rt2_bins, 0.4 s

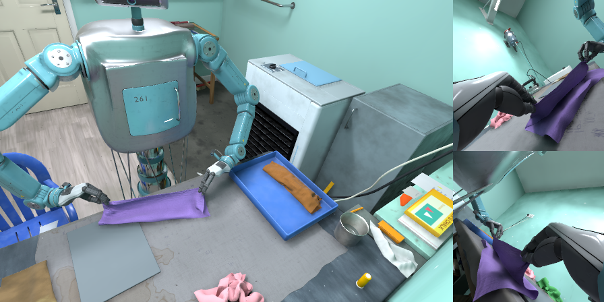R 258 -247 62, 49 71 -49, 29 40 87, 0, tips 12 45 123, 20 50 125, 4 55 127. L 371 78 62, 24 -69 -68, -45 55 -71, 0, tips 12 -41 125, 21 -48 125, 5 -50 125. Base. Camera 945 -253 814, -62 46 -64, 53 84 9

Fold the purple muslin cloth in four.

0 123 130 116 128 128 128 255 128 128 128 128 128 128 128 128 128 120 131 115 128 128 128 255 128 128 128 128 128 128 128 128 128 128 128 128
